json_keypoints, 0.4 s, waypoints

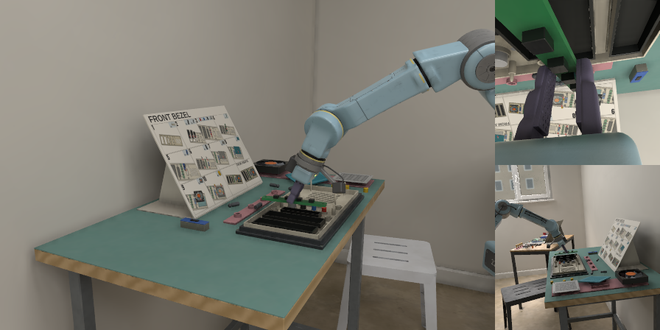R 700 -40 74, 37 -16 -91, 41 91 0, 21. Base. Camera 806 896 352, 0 -98 -21, -100 0 0
{"arm": {"points": [655.1, -20.6, 183.8, 691.4, -58.7, 74.1, 707.9, -21.7, 74.2]}, "base": [0.0, 0.0, 0.000]}

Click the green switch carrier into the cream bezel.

{"arm": {"points": [614.3, -89.0, 190.7, 653.3, -120.4, 81.2, 662.4, -102.6, 81.2]}, "base": [-0.6, 0.3, 0.000]}
